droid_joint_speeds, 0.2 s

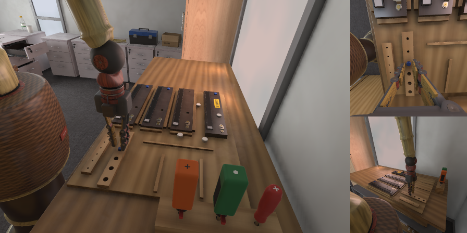R joints 18 9 41 111 0 18 88, 418 -124 63, 0 0 -100, 96 -28 0, 22. Torso joints 278. Base. Camera 494 -615 487, 18 81 -55, 98 -17 6

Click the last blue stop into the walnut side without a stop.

[-0.01, 0.01, 0.00, -0.01, 0.00, 0.00, 0.02, 0.83, 0.000, 0.000, 0.000, 0.00]
